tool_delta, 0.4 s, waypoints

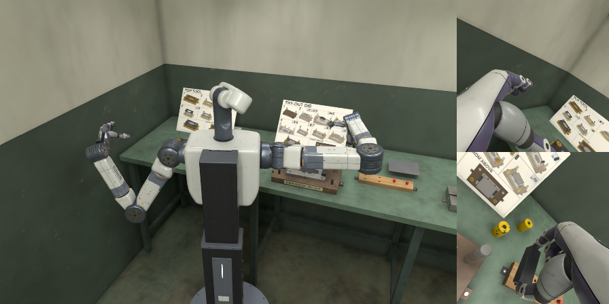R 603 879 1546, 13 99 -5, 39 0 92, 39, tips 15 10 124, 15 83 125, 6 45 63, -10 42 56, -22 42 50. L -534 720 1491, 56 23 79, 74 28 -61, 96, tips 15 12 123, 21 -106 124, 4 -106 125, -13 -107 122, -28 -104 102. Base. Camera 1075, -1 50 87, 100 3 0

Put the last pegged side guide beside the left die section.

R646471478500500500485t502533494i503467493m500500500r500500501l500500500 L500500500 B500500500
